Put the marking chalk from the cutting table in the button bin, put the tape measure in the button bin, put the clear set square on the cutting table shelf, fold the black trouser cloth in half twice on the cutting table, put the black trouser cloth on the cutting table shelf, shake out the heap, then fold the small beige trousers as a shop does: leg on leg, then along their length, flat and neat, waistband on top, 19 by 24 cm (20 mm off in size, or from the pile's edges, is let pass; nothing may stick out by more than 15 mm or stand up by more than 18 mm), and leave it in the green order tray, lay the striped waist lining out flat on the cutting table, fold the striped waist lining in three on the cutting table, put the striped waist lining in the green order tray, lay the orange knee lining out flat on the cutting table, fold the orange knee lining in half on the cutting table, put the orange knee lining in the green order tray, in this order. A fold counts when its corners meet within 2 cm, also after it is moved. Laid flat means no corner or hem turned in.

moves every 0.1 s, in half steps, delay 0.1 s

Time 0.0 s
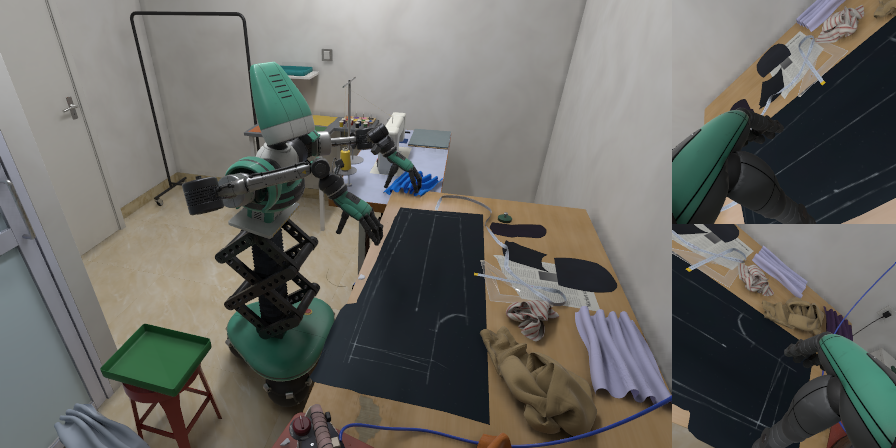C530 R513654499499600500594501466096t515488623i521606624m504606625r487607622l472604602e407624503 L559667605500600501406500533096t515512623i521394624m504394625r487393622l472396602e531650693

hold
R490506497500498500500
R475516493500492500500
R463524490500488500500
R459526490500488500500
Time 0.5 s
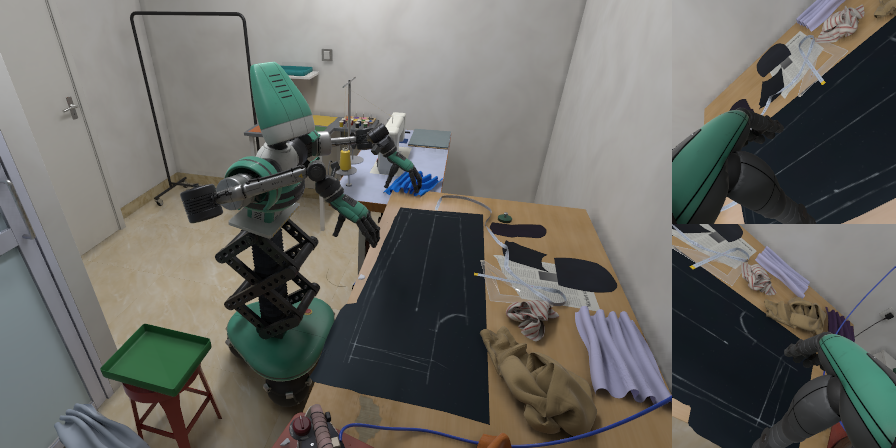C530 R509656498500600500595500470096t515488623i521606624m504606625r487607622l472604602e405629501 L559667605500600500406500533096t515512623i521394624m504394625r487393622l472396602e531650693

R461526492500488500500e528666483
R461530492500486500500e536660500
R444540486498484502500e520642520
R430550483498480502500e501624532
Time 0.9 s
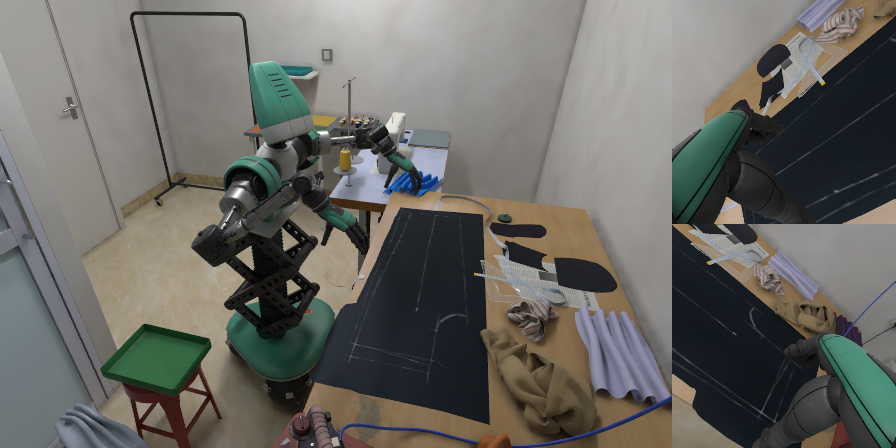C530 R501662497501600501598499480096t515488623i521606624m504606625r487607622l472604602e409661498 L559667605500600501406500533096t515512623i521394624m504394625r487393622l472396602e531649693

R423552480498478502500
R423554480500478502500e470578543
R424552482500476502500e448548540
R424552484498476502500e440532539
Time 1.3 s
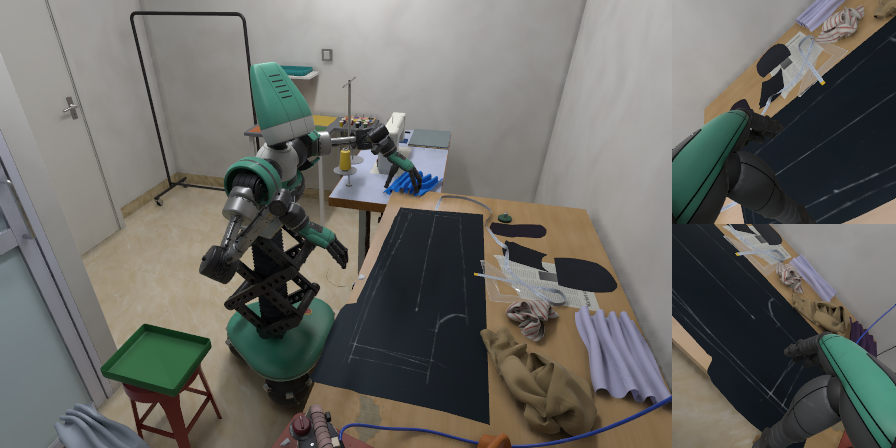C530 R486673493501600501600499496096t515488623i521606624m504606625r487607622l472604602e407684507 L559667605500600500406500533096t515512623i521394624m504394625r487393622l472396602e531650693

R426552484498476502500e436522539
R428550481500476502500e434512539
R430554483500476502500e440510541
R436560487498476502500e448508540
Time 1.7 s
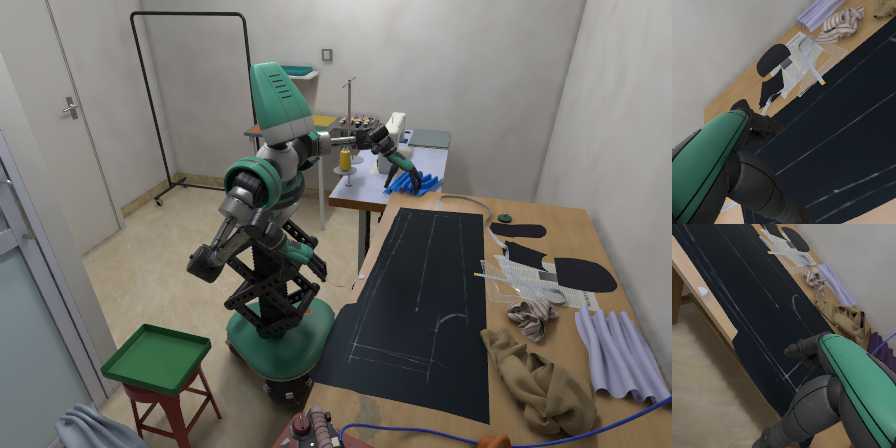C530 R470685490501600500599499513096t515488623i521606624m504606625r487607622l472604602e394690515 L559667605500600500406500533096t515512623i521394624m504394625r487393622l472396602e531650693

R449568491498472502500e460512538
R459576494500470502500e474516535
R464582498500468502500e479516532
R464584498500468502500e467498528
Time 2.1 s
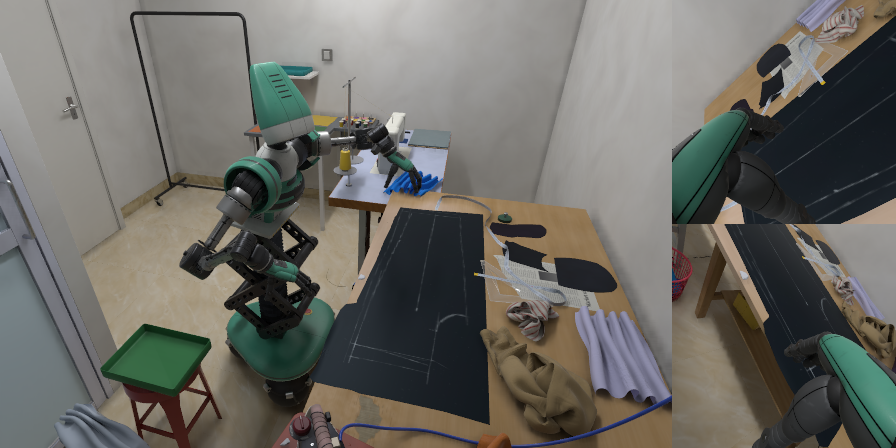C530 R460700488500600500594499534096t515488623i521606624m504606625r487607622l472604602e386693524 L559667605500600500406500533096t515512623i521394624m504394625r487393622l472396602e531650693

R463582496500470500500e468492521
R463580496500470500500e480498518
R463580496500468500500e490504515
R466578498498470500500 L500498500
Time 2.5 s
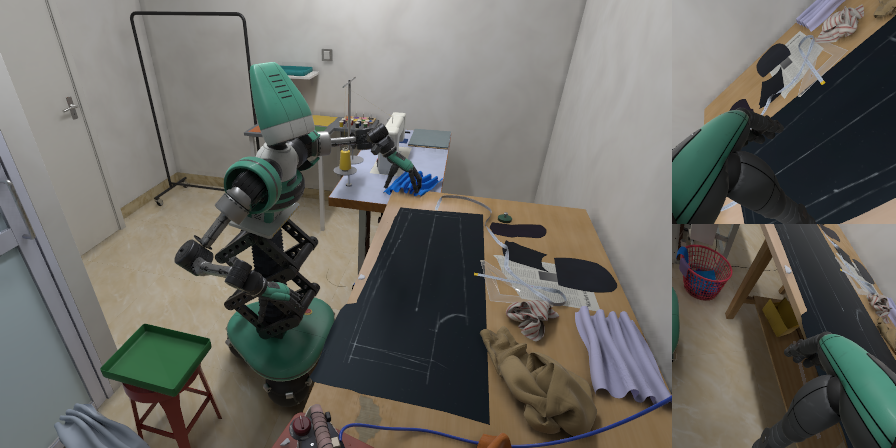C530 R452718488500600501584499554096t515488623i521606624m504606625r487607622l472604602e380693529 L559667605500600501406500533096t515512623i521394624m504394625r487393622l472396602e531650693

R470564497498476500500
R478546498500482500500
R490522499500490500500
R498506500
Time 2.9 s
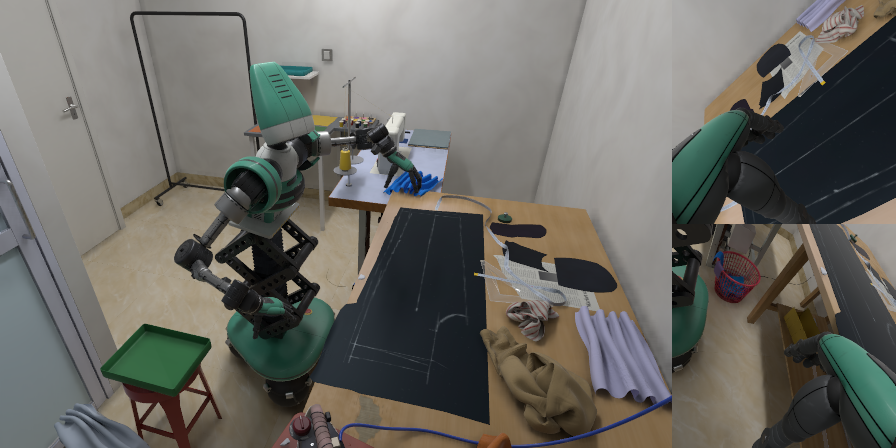C530 R446730487501600501574499567096t515488623i521606624m504606625r487607622l472604602e379694531 L559667605500600501406500533096t515512623i521394624m504394625r487393622l472396602e531650693

hold
hold
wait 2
Ri499500500m500493500r500499500
Ri497500500m500467494r500480501l501492504
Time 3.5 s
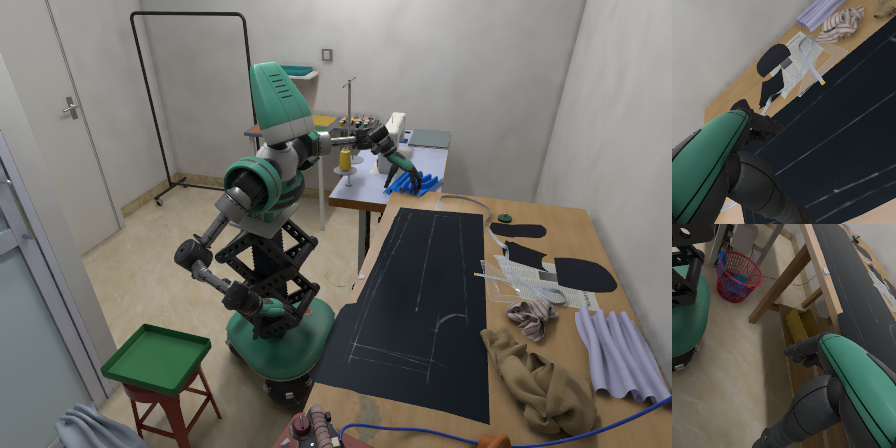C530 R446730487501600500574499568096t515488623i521606624m504606625r487607622l472604602e379694531 L559667605500600501406500533096t515512623i521394624m504394625r487393622l472396602e531650693

Ri495500500m501444473r501448487l503463506
Ri495500500m502448456r502437457l507439486
Rm502471460r502457447l506445457
Rm501491477r502485460l505472453
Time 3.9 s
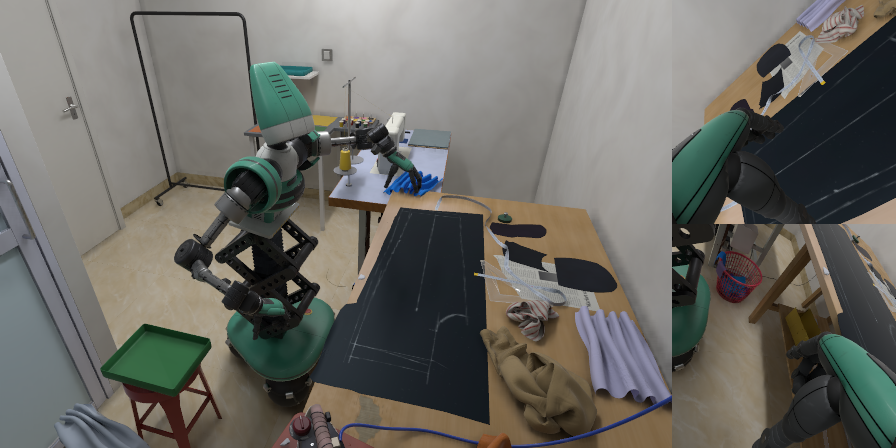C530 R446730487501600500574499568073t515488623i516605624m505547592r489545596l475553601e379694531 L559667605500600501406500533096t515512623i521394624m504394625r487393622l472396602e531650693

Rm501497492r501498486l501496471
Rm500500494r500500498l500501491
Ri500498501m500500496r500500497l500501497
R505492508500504500500t500506502i500488502l500500498
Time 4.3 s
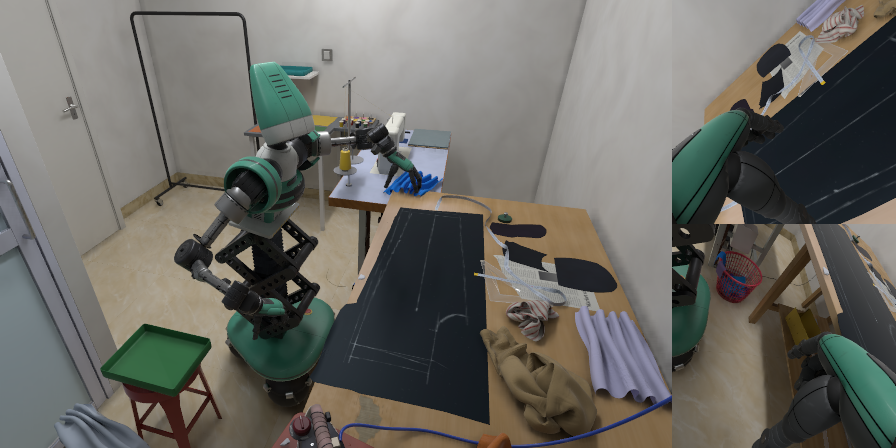C530 R446730487501600500574499568072t515488623i515605624m506543577r490540570l479539561e379694531 L559667605500600501406500533096t515512623i521394624m504394625r487393622l472396602e531650693

R516482516500510500500t500511501i500483499r500500497
R529468529500520500500t500511501i500486497
R543454542500528500500t500511500i500490490
R550448551500534500500t500509496i501490484
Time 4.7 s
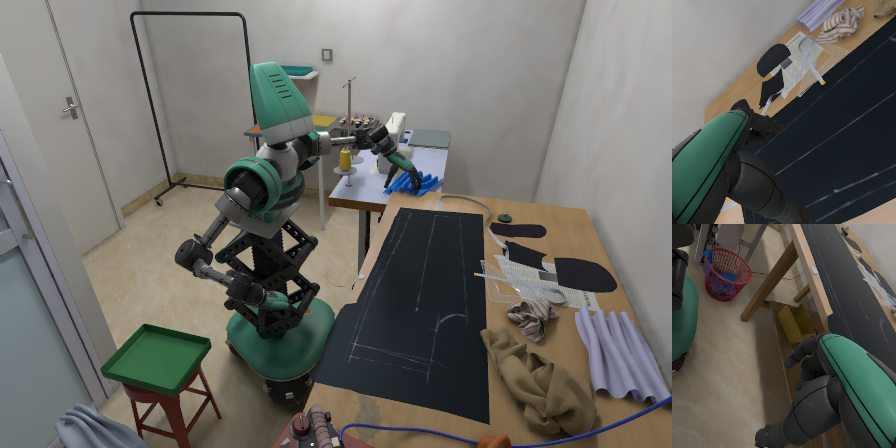C530 R449727491500600500579500562054t515498625i515589624m506543574r490540567l479539559e379695533 L559667605500600501406500533096t515512623i521394624m504394625r487393622l472396602e531650693

R552446553500534500500t500511490i501489487
R550446551502534500500t500512483i501491492
R550446551502534498500t500509486i500497498
R552450551502534498500t500508492i500499499
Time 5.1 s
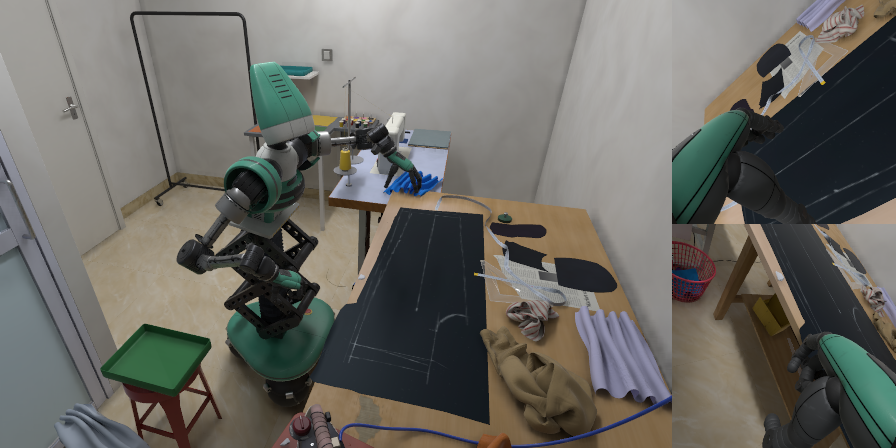C530 R461714503500600500593500538031t516513612i516575608m506543574r490540566l479539559e379697536 L559667605500600501406500533096t515512623i521394624m504394625r487393622l472396602e531650693

R554452553500534498500t500504501i501493498m500500499r500500499l500500499
R558470554500530500500t500501499i500498500m500501500l501500500
R564492556502526500500t501501498m500501500l500500501
R568508555502522498500t500500497m500500501l500500501
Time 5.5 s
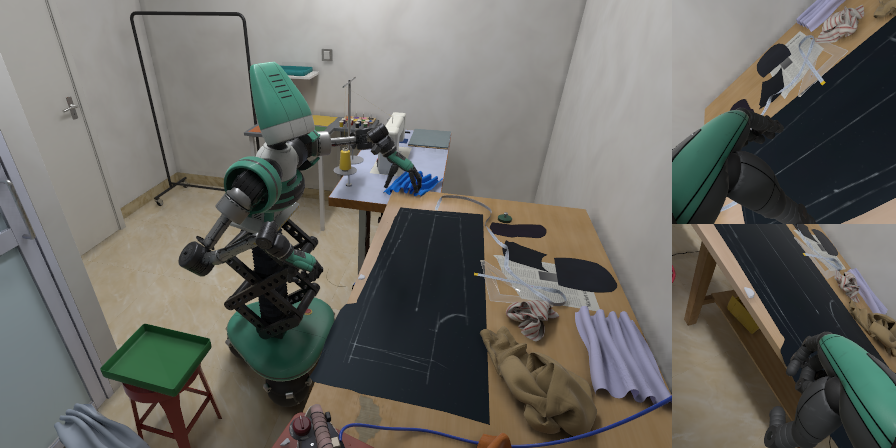C530 R474706514500600500599500515024t516518608i517571607m506544574r490540566l479539559e381698533 L559667605500600501406500533096t515512623i521394624m504394625r487393622l472396602e531650693

R570512555502522498500t501502499
R568510549502520500500t500502500i500501500
R541506530
hold
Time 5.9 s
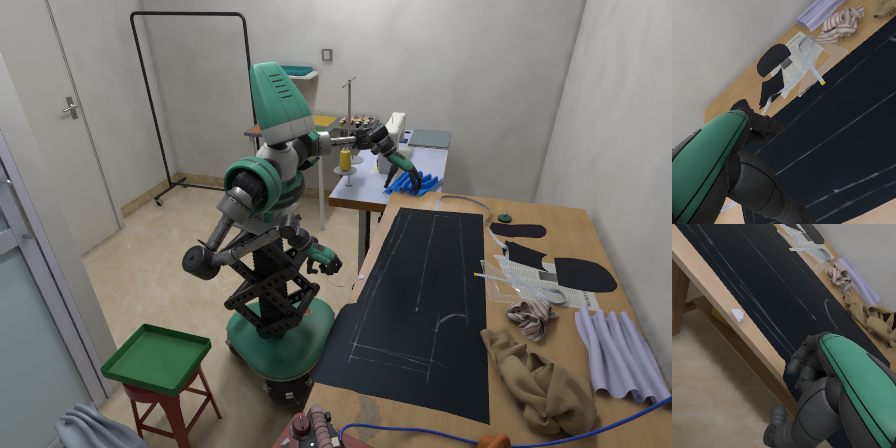C530 R488708524499600500600501501023t516520607i516573608m506544575r490540566l478539560e387696525 L559667605500600501406500533096t515512623i521394624m504394625r487393622l472396602e531650693

R500502500500500498500
hold
hold
R502500502500502500500
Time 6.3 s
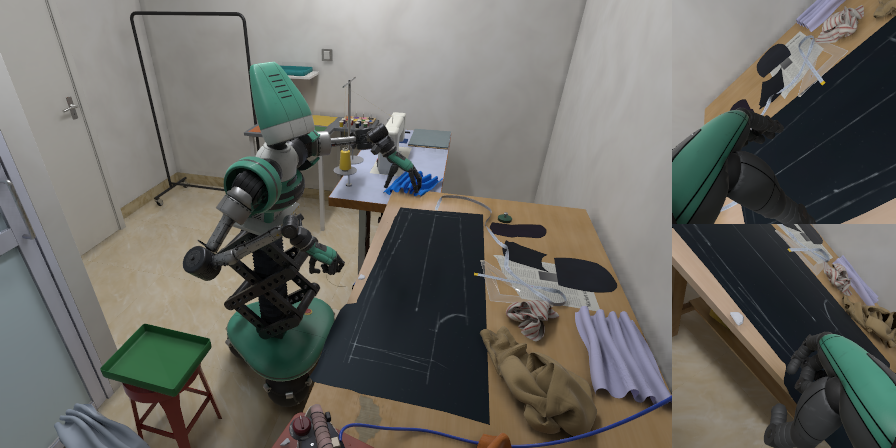C530 R488709525500600500600500500023t516520607i517573608m506544575r490540566l478539560e388696524 L559667605500600501406500533096t515512623i521394624m504394625r487393622l472396602e531650693

R517500506500506500500
R534502515500510500500
R555504524500516500500
R570504531502522500500
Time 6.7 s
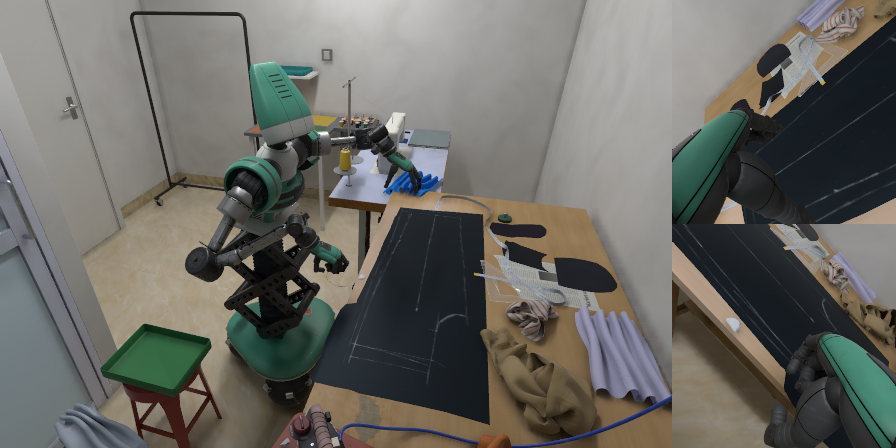C530 R493709527500600500600500495023t516520607i517573608m506544575r490540566l478539560e391695521 L559667605500600501406500533096t515512623i521394624m504394625r487393622l472396602e531650693

R576506532502526500500
R574508534500526498500
R563514544500522498500
R552520557500516498500
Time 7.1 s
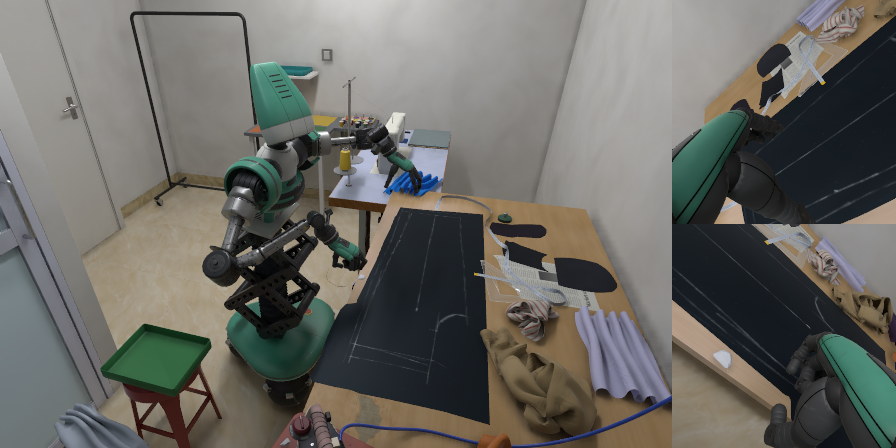C530 R507711533499600500598501479023t516520607i517573608m506544575r490540566l478539560e408690510 L559667605500600501406500533096t515512623i521394624m504394625r487393622l472396602e531650693

R545526566500512498500
R541526564500510500500
R532522555502508500500
R524516540
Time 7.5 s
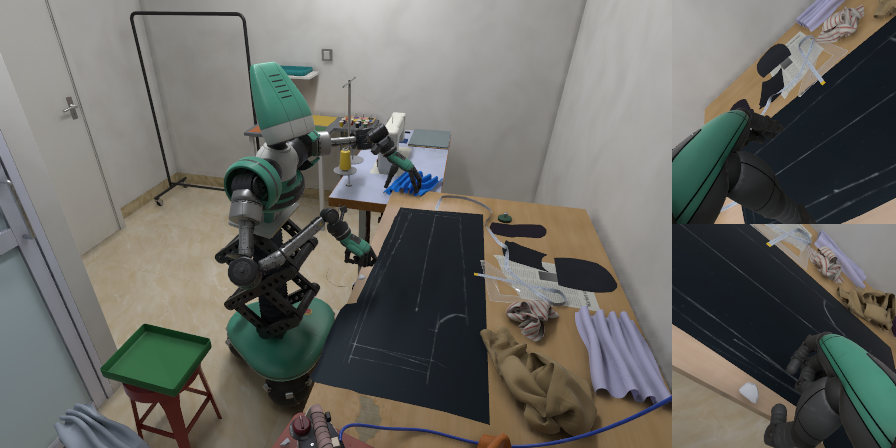C530 R518716547499600500595501468023t516520607i517573608m506544575r490540566l478539560e424699515 L559667605500600501406500533096t515512623i521394624m504394625r487393622l472396602e531650692

R512508521500502498500
hold
hold
hold
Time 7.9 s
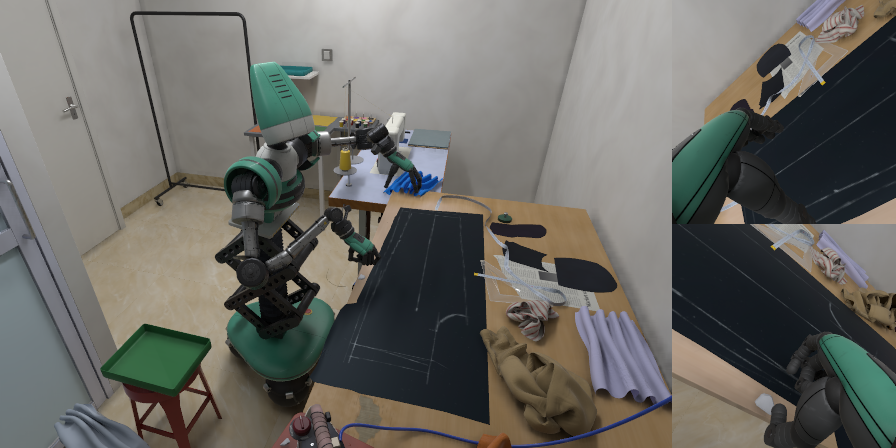C530 R521718551500600500594500467023t516520607i517573608m506544575r490540566l478539560e429702518 L559667605500600501406500533096t515512623i521394624m504394625r487393622l472396602e531650693

hold
R500500500500494500500t500499500i500501500
R498502500500486500500
R498504498500476500500
R498506498500468500500t500499500
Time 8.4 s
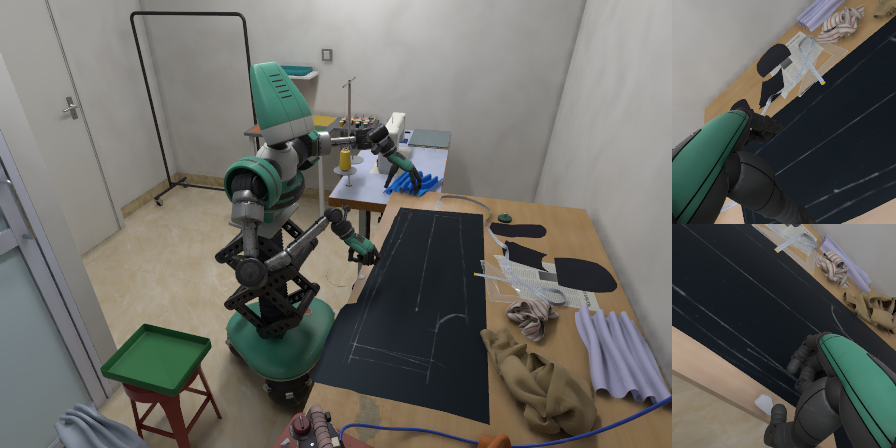C530 R521718550500600500596500471024t516520607i517574608m506544575r490540566l478539560e428701517 L559667605500600501406500533096t515512623i521394624m504394625r487393622l472396602e531650693

R498506498500466500500
R498506498500466500500
R500508500500464500500
R500508498500464500500
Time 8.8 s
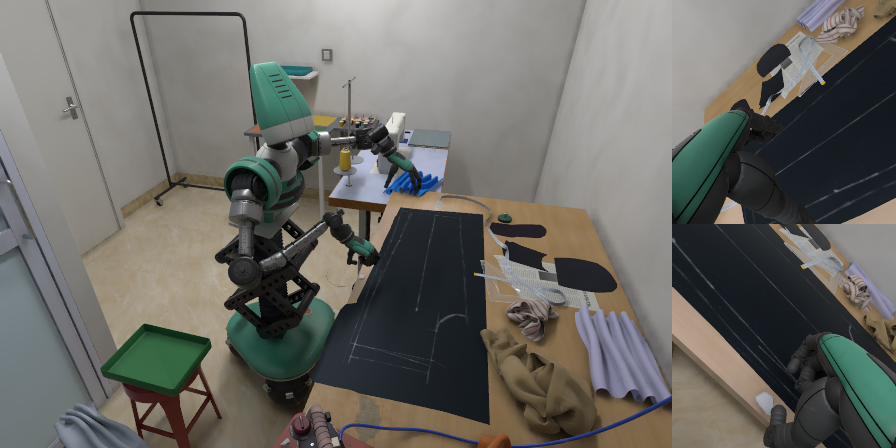C530 R520720550500600500600500495025t516519607i517574608m506544575r490540566l478539560e424698514 L559667605500600501406500533096t515512623i521394624m504394625r487393622l472396602e531650693

R498506498500466500500
R498506498500466500500
R498506498500466500500
R498506500500466498500
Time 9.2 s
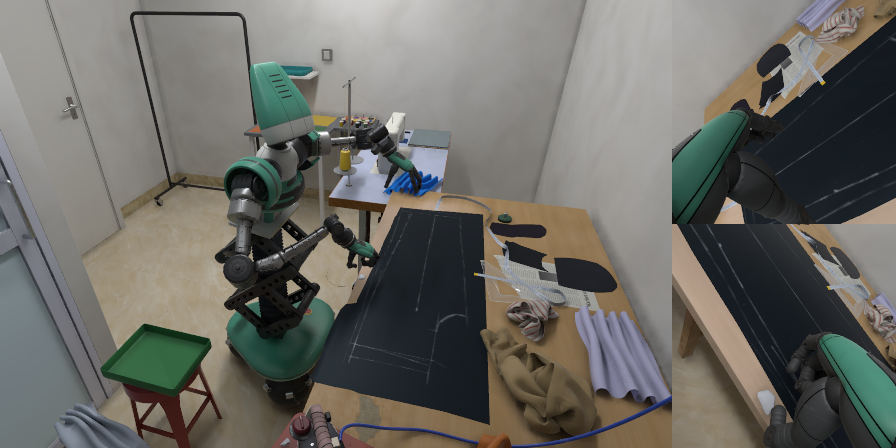C530 R520721550500600500598501521025t516519607i517574608m506544575r490540566l478539560e422694511 L559667605500600501406500533096t515512623i521394624m504394625r487393622l472396602e531650693

R498506500500466500500
R498508498500466500500
R500508498502466500500
R500508498500466500500
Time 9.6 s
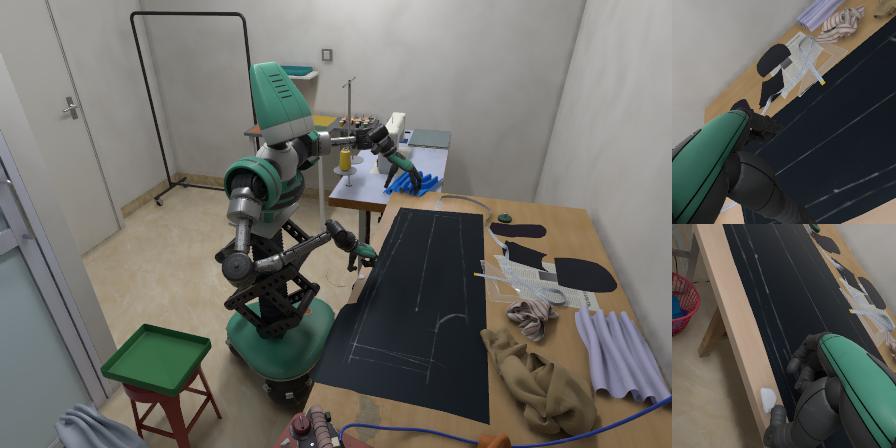C530 R520723550500600500589500545025t516519607i517574608m506544575r490540566l478539560e422691509 L559667605500600501406500533096t515512623i521394624m504394625r487393622l472396602e531650693

R498506500500466500500
R498506500500464500500
R498506498500464500500
R498508498500466500500
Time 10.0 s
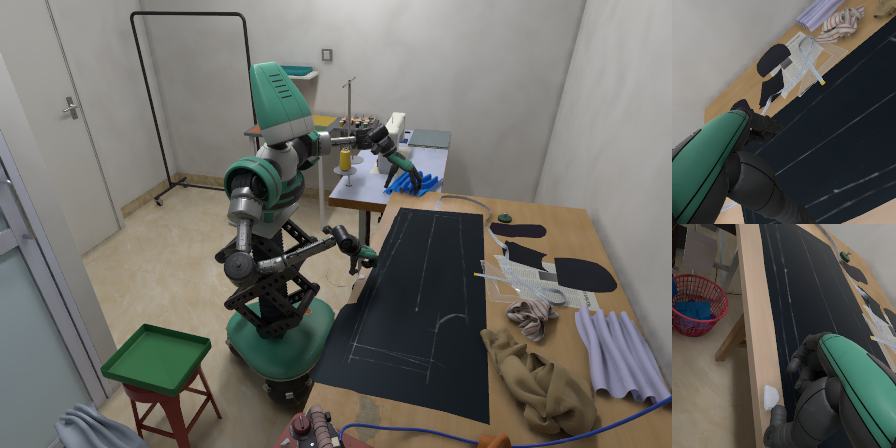C530 R519725549500600500575500566025t516519607i517574608m506544575r490540566l478539560e424691508 L559667605500600501406500533096t515512623i521394624m504394625r487393622l472396602e531650693

R498508498500466500500
R500506498500468500500
R500504500500474500500
R498504500500480500500
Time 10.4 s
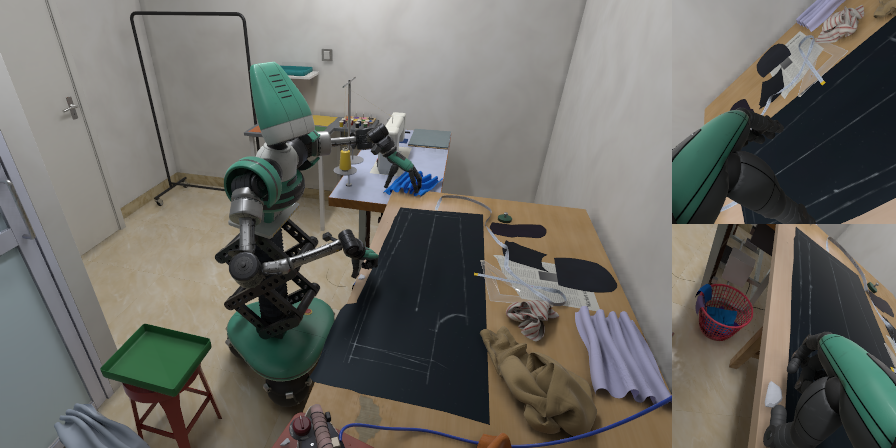C530 R519726549500600500558500581025t516519607i517574608m506544575r490540566l478539560e428691509 L559667605500600501406500533096t515512623i521394624m504394625r487393622l472396602e531650693

R498502500500488500500
hold
hold
R500502500
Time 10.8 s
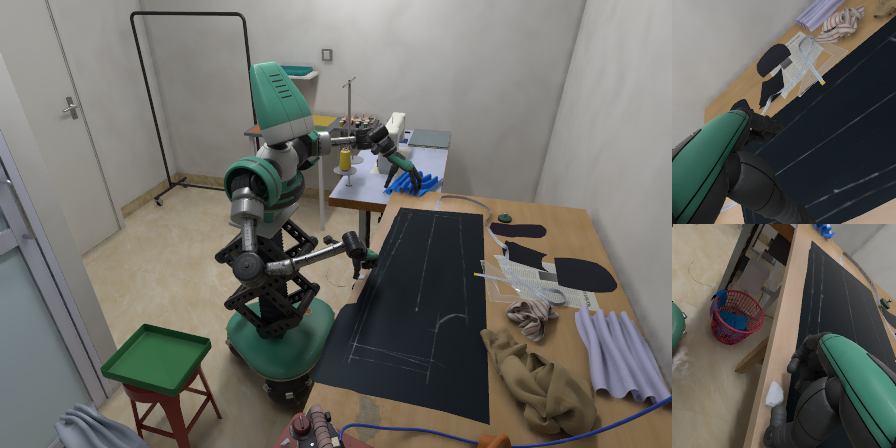C530 R519727549500600500547500588025t516519607i517574608m506544575r490540566l478539560e430692509 L559667605500600501406500533096t515512623i521394624m504394625r487393622l472396602e531650693

R500506500
R500510500
R500514500
R500514500
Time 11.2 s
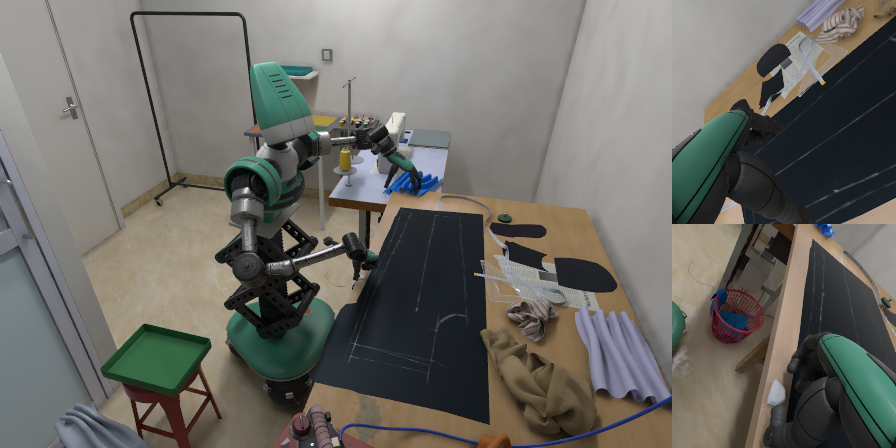C530 R519728549500600500548500588025t516519607i517574608m506544575r490540566l478539560e430692510 L559667605500600501406500533096t515512623i521394624m504394625r487393622l472396602e531650693

R500514500
R500512500
R500508500
hold
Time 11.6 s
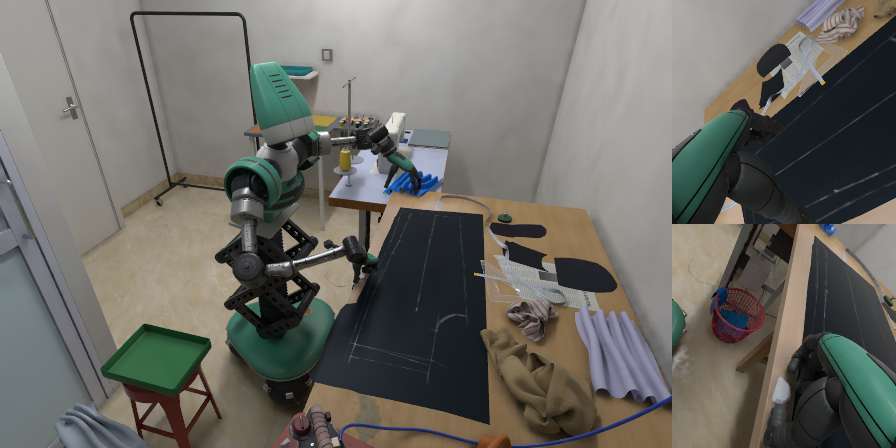C530 R519731549500600500548500588025t516519607i517574608m506544575r490540566l478539560e429693510 L559667605500600501406500533096t515512623i521394624m504394625r487393622l472396602e531650693

hold
hold
R500504500
R500506500
R500506500
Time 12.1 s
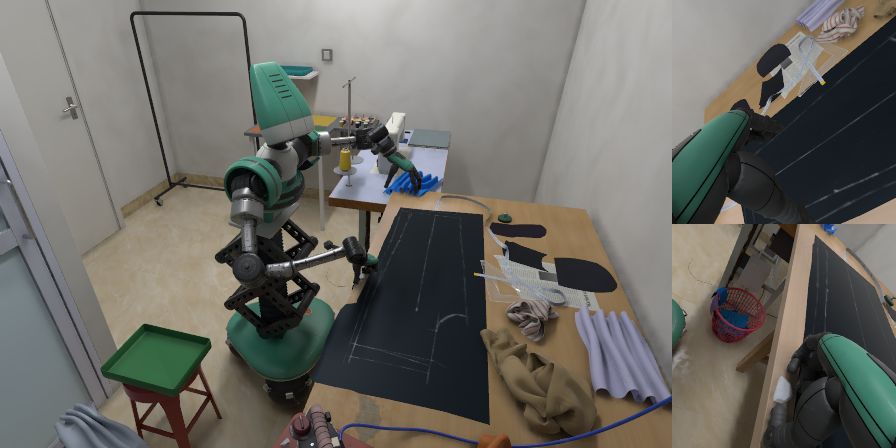C530 R519732549500600500548500588025t516519607i517574608m506544575r490540566l478539560e429693510 L559667605500600501406500533096t515512623i521394624m504394625r487393622l472396602e531650693

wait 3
R498502500
R498504500
hold
Ri500501500
R500504500
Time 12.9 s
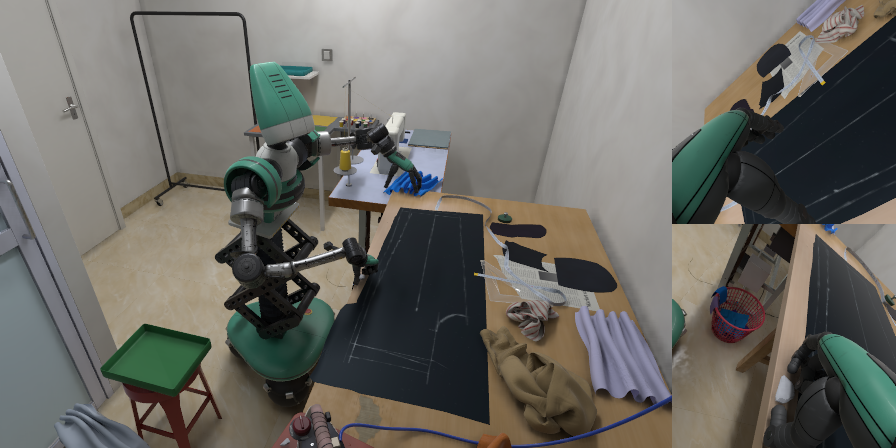C530 R519733549500600500548499588025t516519606i516574607m506544575r490540566l478539560e429693510 L559667605500600501406500533096t515512623i521394624m504394625r487393622l472396602e531650693

hold
Rt500502500i500498501
Rt500504500i500496501
hold
Rt501503500i501495500
Ri501495500
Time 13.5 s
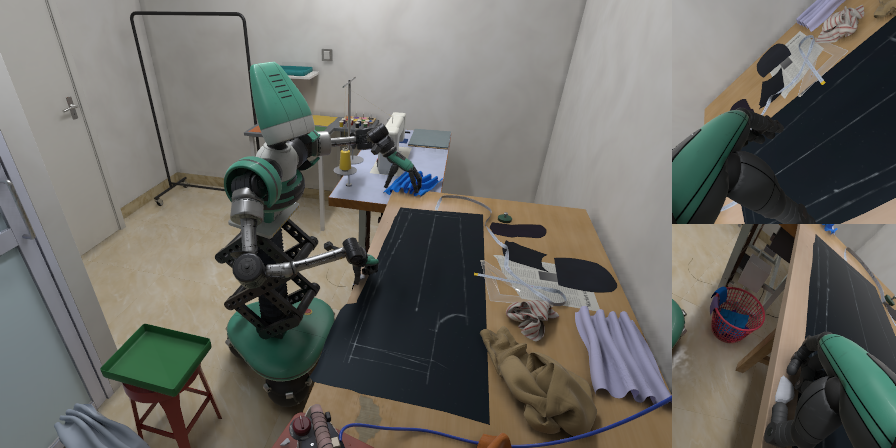C530 R519733549500600501548499588020t516523606i517571607m506544575r490540566l478539560e429693510 L559667605500600500406500533096t515512623i521394624m504394625r487393622l472396602e531650693

Rt501503500
Ri500496500
Rt500503501i500496501
Rt500503501i500496501
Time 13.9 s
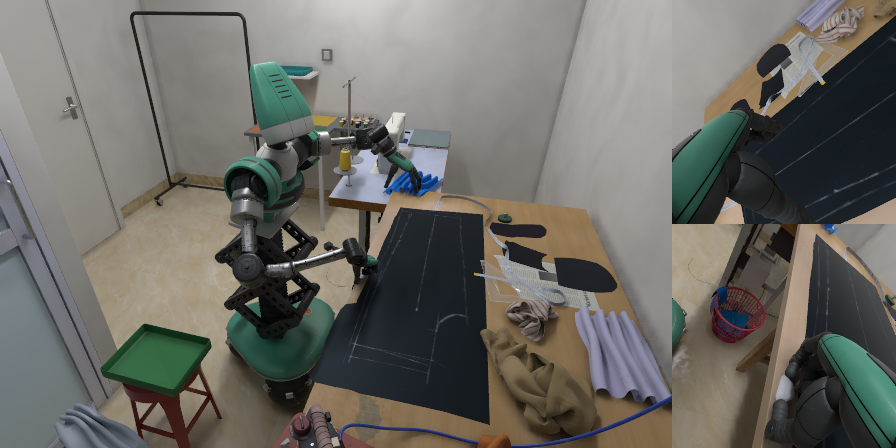C530 R519733549500600500548500588015t517525606i517566607m506544575r490540566l478539560e429693510 L559667605500600501406500533096t515512623i521394624m504394625r487393622l472396602e531650693

Rt500499500i500499500m500500499
Rt500502499i500498499m500500498r500501499l500500498
Rm500500497r500500497l501500497
Rt501504499i501496499m500500497
Rm500500497r500500497l501501497
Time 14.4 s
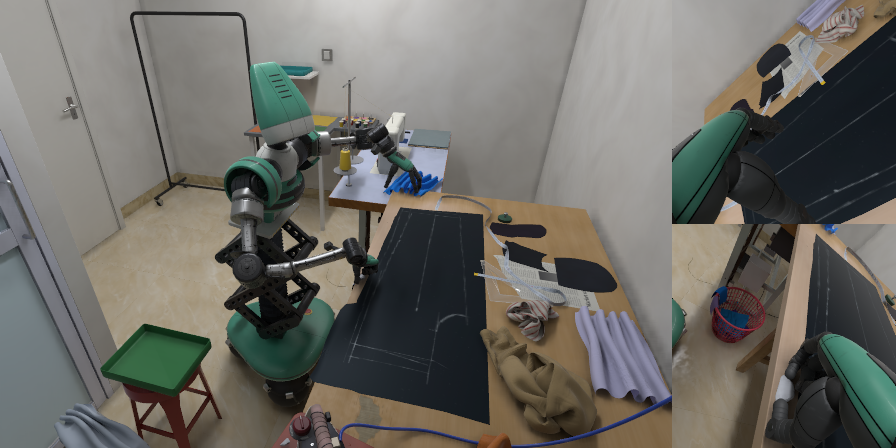C530 R519733549500600500548500588014t517526606i517566607m506544573r490540565l478539558e429693510 L559667605500600501406500533096t515512623i521394624m504394625r487393622l472396602e531650693

Rm500500497r500500497
Rt500503499m500500497l500500498
Rm500500497r500500497l500500498
R498502500
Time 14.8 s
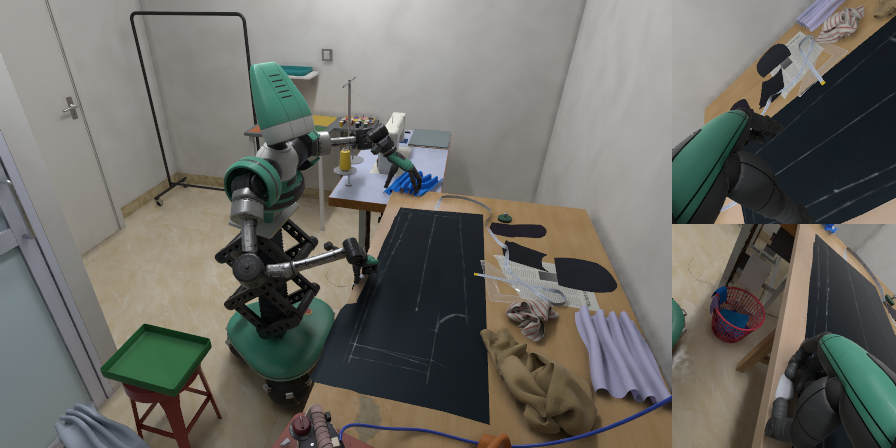C530 R519733549500600500548499588013t517527606i518566607m506544569r490540561l479540555e429693510 L559667605500600501406500533096t515512623i521394624m504394625r487393622l472396602e531650693

R498496500m500500497r500501498l500501498
R500490500
R500486500
R500484500t500501499i500497498m500501499r500501499
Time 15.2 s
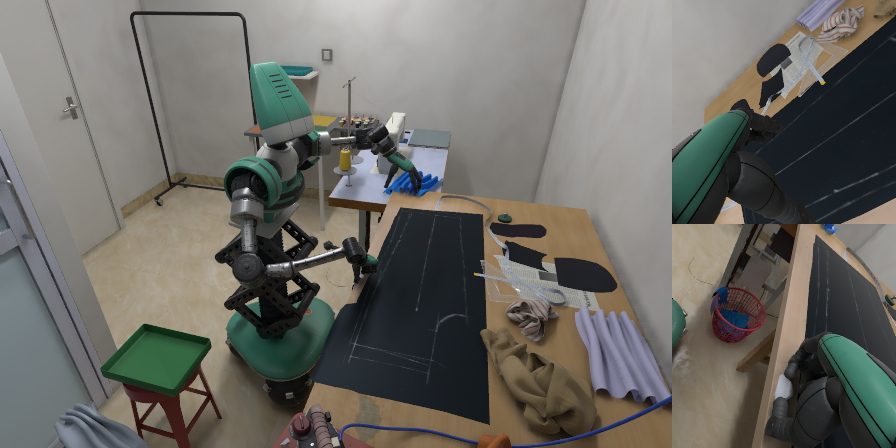C530 R519732549500600500548500588013t517527606i518566608m506544566r490541559l478540553e429693510 L559667605500600501406500533096t515512623i521394624m504394625r487393622l472396602e531650693

R500482500i500497499m500501501r500501500l500500501
R500482500m500500502r500501501
R498484500t499500500
R500484500r500500502l501500501
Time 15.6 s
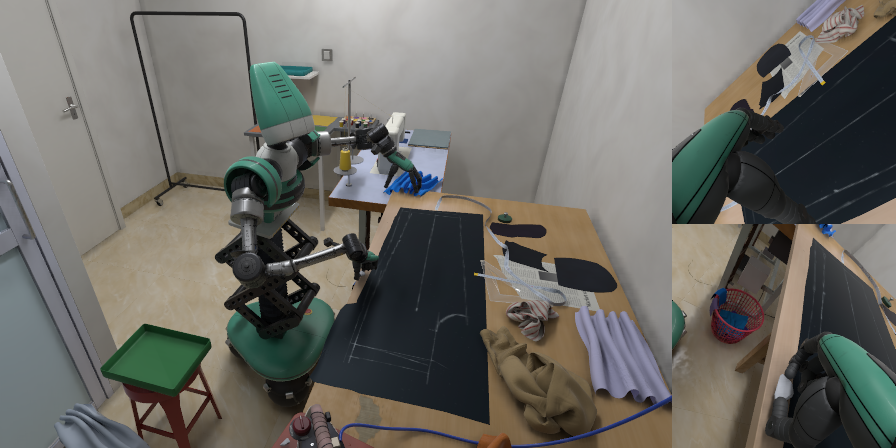C530 R519728549500600500548500588013t518527606i517566608m506544566r490542559l478540553e430692510 L559667605500600501406500533096t515512623i521394624m504394625r487393622l472396602e531650693

R500484500
R500482500
R500482500
R500484500
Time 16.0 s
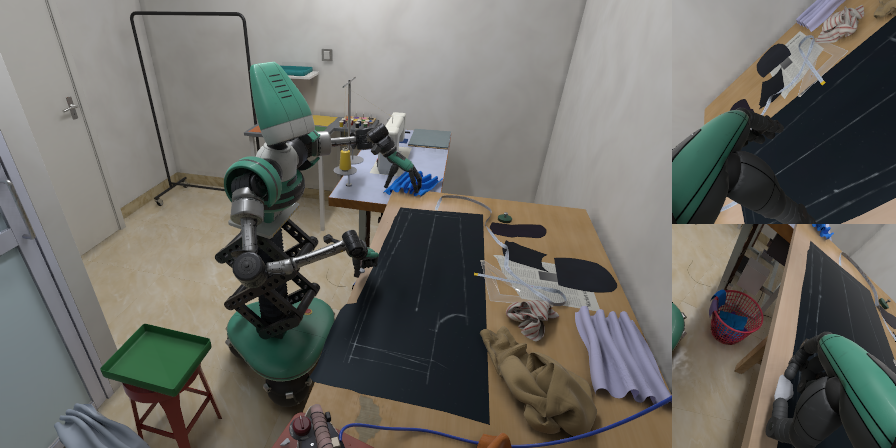C530 R519725549500600500548500588013t517526607i517565608m506544567r490542560l479540554e430691509 L559667605500600501406500533096t515512623i521394624m504394625r487393622l472396602e531650693

hold
hold
hold
R485500492500502500500 L500494504
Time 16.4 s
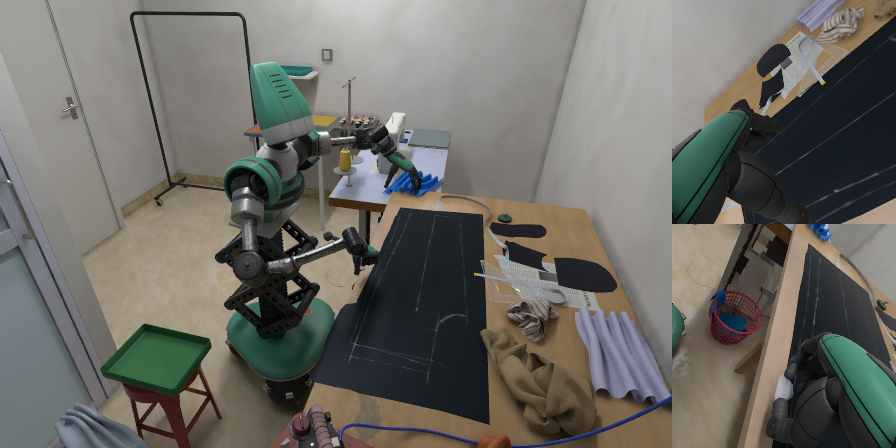C530 R519723549500600500548500588013t517526607i517565608m506544567r490542560l479540554e431691509 L559667605500600501406500533096t515512623i521394624m504394625r487393622l472396602e531650693

R470500481 L501490506
R452502467500504500500 L501482510
R441504458 L503478514
R437504454500504500500 L504476516
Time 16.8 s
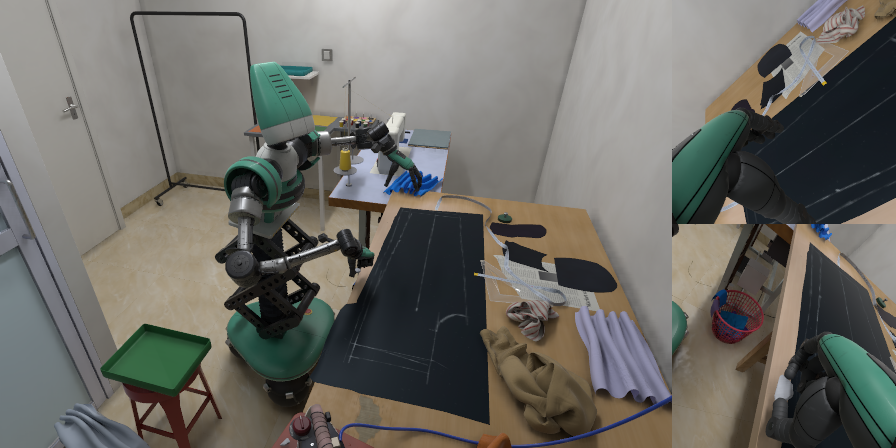C530 R514723545500600500549500587013t517526607i517565608m506544567r490542560l479540554e423688506 L559665606500600500406500533096t515512623i521394624m504394625r487393622l472396602e531649693

R437504454500506502500 L505478514
R439504458 L505480514
R446504461500504500500e441436490 L503480512
R448504463t500501499i501497498m500500501e442472506 L503480512
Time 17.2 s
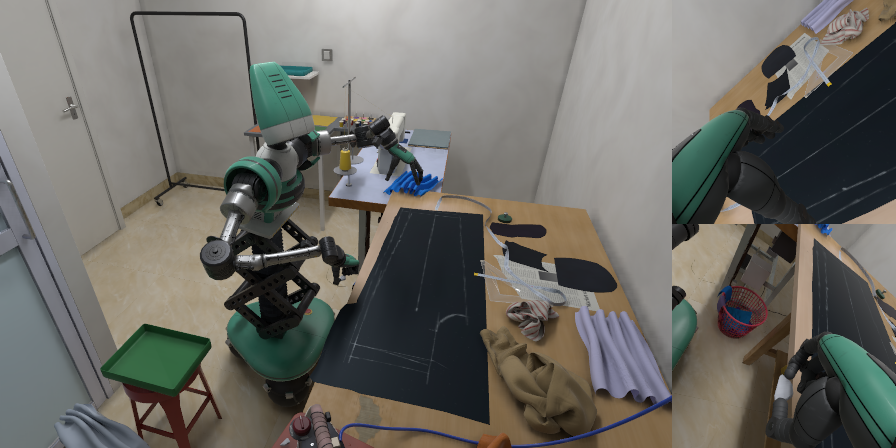C530 R500724535500600501552500585013t517526607i517565608m506544567r490542560l479540554e408675502 L560660609500600500406500533096t515512623i521394624m504394625r487393622l472396602e531648695

R441504458498504502500e436516527 L503478514
R435504455498506502500e432540541 L503478514
R432504451t500502499r499500499 L503476514
R435514453500506502500i500496499m500500499l500500499 L506478515
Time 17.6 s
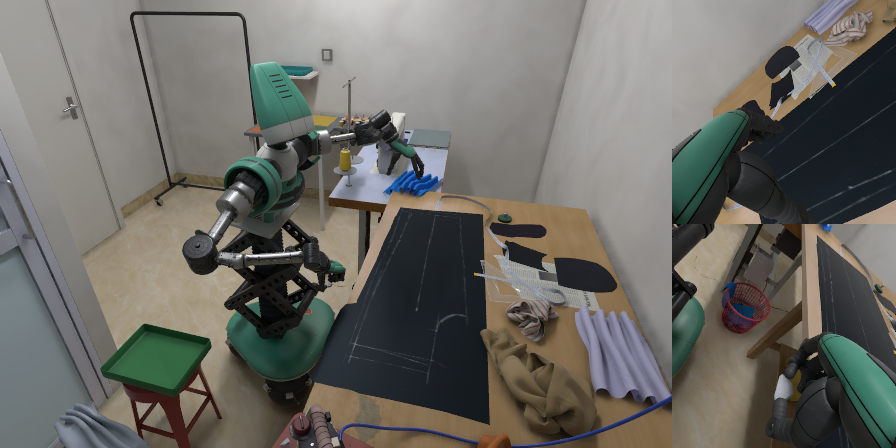C530 R488725527501600500555499584013t517526606i518566607m506544568r490542560l479540554e394675507 L561656612500600500406500533096t515512623i521394624m504394625r487393622l472396602e530646696

R443528456500510502500t500503499m500500498r500500498 L508474517
R449544457498512504500m500500497l500501498 L508472519
R453552459498514502500i501495498m500501498r500501498 L506472521
R456554460500514502500t500501499i501496498 L506472521
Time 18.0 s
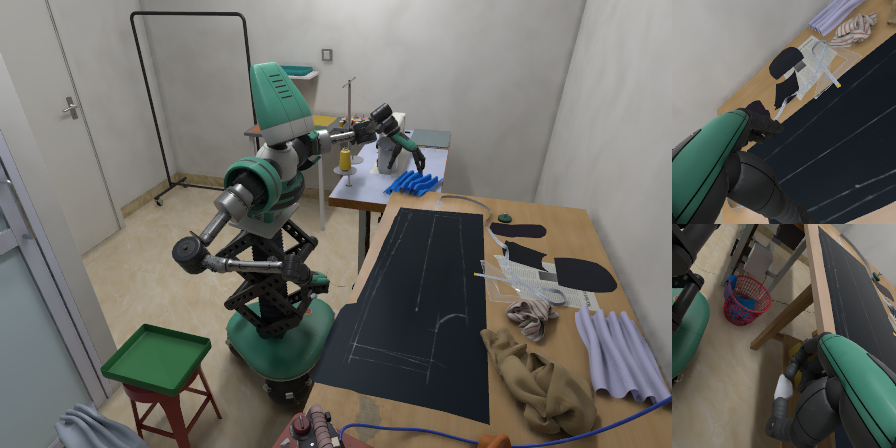C530 R476730518500600500560500580013t517527607i517566608m506544566r490542559l478541553e384682517 L563651615500600500406500533096t515512623i521394624m504394625r487393622l472396602e530644697

R458556462500514502500t499500499i500497498m500500501r499500500l500500501 L506472521
R458556462498514500500r500499501l500499501e477506529 L508472521
R458554462498516500500m500499502r500499502l501499502 L508472521
R462548466500514500500 L506474519
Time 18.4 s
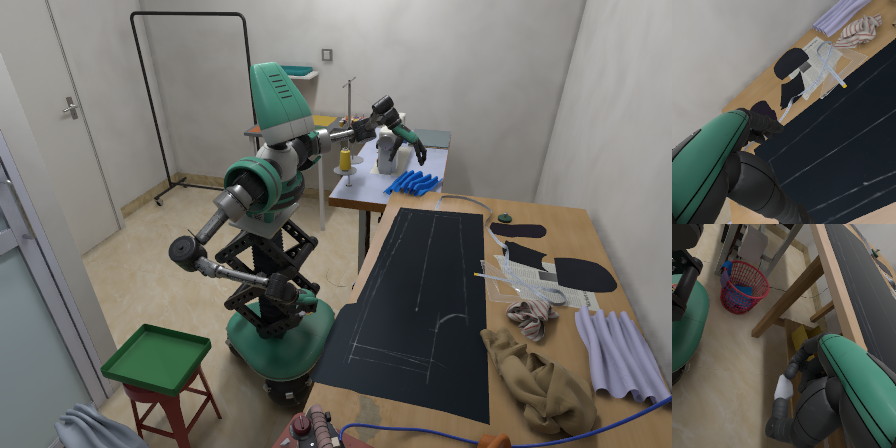C530 R467742509500600500568500573014t517526606i517565607m506544566r490542558l478541553e378686524 L564645620500600500406500533096t515512623i521394624m504394625r487393622l472396602e529642699

R471538473500510500500 L503482514
R482524484500506500500 L503488508
hold
hold
